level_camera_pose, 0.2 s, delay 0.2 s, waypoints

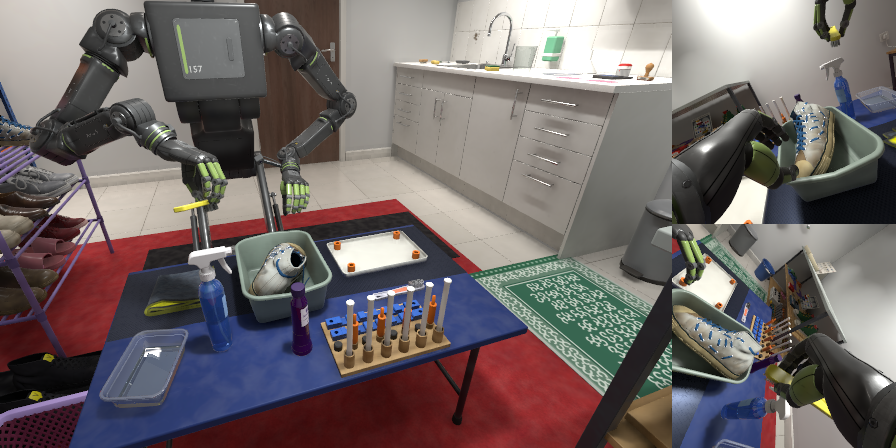R -281 302 691, 18 94 -29, 98 -18 4, 16, tips 11 31 124, 19 62 124, 4 62 124, -13 62 122, -28 60 110. L -150 453 948, -6 82 -57, -38 51 77, 40, tips 15 -19 124, 21 -74 126, 4 -75 125, -12 -74 121, -28 -77 109. Base. Camera 631, 0 47 88, 100 0 0
R430576423518594471598482504016t500500500i500500500m500500500r500500500l500500500 L463613487494582443462551577040t500500500i500500500m500500500r500500500l500500500 B500500500

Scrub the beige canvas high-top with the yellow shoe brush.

R446578445519594471598482504000t506542478i502479491m501489495r501492498 L459622491494582444462550577040 B501500500
